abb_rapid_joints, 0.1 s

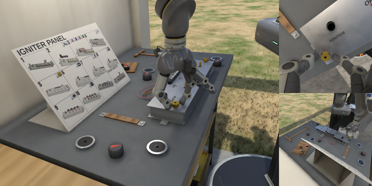R joints 1 34 28 121 -39 37 -173, 480 173 73, 0 0 -100, -86 -50 0, 31, tips 0 -28 176, 30 125 157, 0 26 178, -30 125 157. Torso joints 827. Base. Camera 538 795 428, 8 -89 -46, -100 -5 -8
MoveAbsJ [1.5,33.7,27.6,120.6,-38.6,37.5,-172.7], vmax, fine, tool0;
g_MoveTo 31.3;
Set_thumb [0.0,-28.4,175.6];
Set_index [30.3,124.8,156.9];
Set_middle [0.0,26.2,177.9];
Set_ring [-30.3,124.6,156.9];
Set_torso [826.8];
Set_base [0.0,0.0,0.0];

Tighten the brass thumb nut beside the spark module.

MoveAbsJ [3.3,34.2,29.9,120.6,-40.9,38.2,-170.8], vmax, fine, tool0;
g_MoveTo 15.9;
Set_thumb [0.0,-22.4,175.6];
Set_index [30.3,124.8,157.1];
Set_middle [0.0,18.7,177.4];
Set_ring [-30.3,124.4,157.0];
